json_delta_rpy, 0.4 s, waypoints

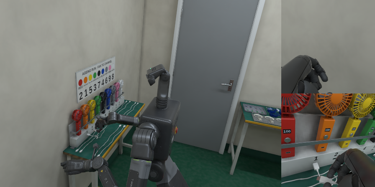R 523 -207 107, 32 23 -92, 73 -67 9, 2, tips 17 34 106, 18 57 108, 7 45 62, -10 43 56, -22 42 51. L 437 248 163, 67 -33 -67, -66 -67 -34, 12, tips 17 -28 107, 17 -66 108, 7 -44 74, -10 -40 66, -22 -40 59. Base. Camera -197 1015 1023, 27 -88 -38, -94 -32 7

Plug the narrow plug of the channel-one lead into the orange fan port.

{"right": {"position": {"x": 10.6, "y": -10.6, "z": 0.1}, "rotation": {"roll": 3.2, "pitch": -3.0, "yaw": -17.7}, "grip": 0.00, "thumb": {"thumb_x": 0.5, "thumb_y": 6.6, "thumb_z": -3.2}, "index": {"index_x": 1.1, "index_y": -7.0, "index_z": -3.6}, "middle": {"middle_x": 0.0, "middle_y": -0.8, "middle_z": 0.7}, "ring": {"ring_x": -0.1, "ring_y": 0.2, "ring_z": -0.2}, "little": {"little_x": 0.5, "little_y": -0.4, "little_z": 0.0}}, "left": {"position": {"x": 0.2, "y": 0.0, "z": -0.2}, "grip": 0.13, "thumb": {"thumb_x": 0.0, "thumb_y": -0.1, "thumb_z": 0.0}, "index": {"index_x": -0.5, "index_y": 0.3, "index_z": -0.2}, "middle": {"middle_x": 0.0, "middle_y": 0.0, "middle_z": 0.1}, "ring": {"ring_x": 0.0, "ring_y": 0.0, "ring_z": 0.1}, "little": {"little_x": 0.4, "little_y": 0.0, "little_z": -0.7}}}
